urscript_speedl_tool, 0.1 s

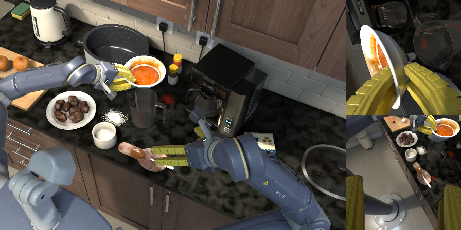R 50 842 535, -53 66 53, 80 18 57, 110. L -108 1103 983, 69 60 40, -52 80 -29, 4. Camera 1365, 4 80 60, 100 -5 0

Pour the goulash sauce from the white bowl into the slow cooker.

speedl(in_tool([0.000, 0.000, 0.000, 0.00, 0.00, 0.00]), a=5) # right
rq_move(0) # right
speedl(in_tool([-0.246, -0.004, 0.023, 0.03, -0.25, -0.15]), a=5) # left
rq_move(254) # left
